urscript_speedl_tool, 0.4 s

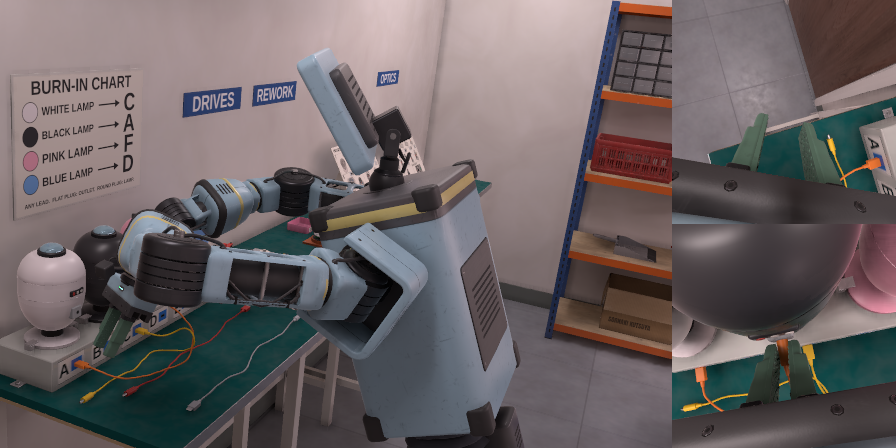R -392 647 1543, -45 87 20, 39 -1 92, 11. L -352 624 1203, -35 89 -29, -63 0 78, 34. Base. Camera 807, 3 28 96, 99 -10 0

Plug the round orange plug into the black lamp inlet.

speedl(in_tool([-0.006, -0.001, -0.004, 0.00, 0.00, 0.00]), a=5) # right
rq_move(255) # right
speedl(in_tool([0.000, 0.000, 0.000, 0.00, 0.00, 0.00]), a=5) # left
rq_move(176) # left
set_base([0.000, 0.000, 0.000])
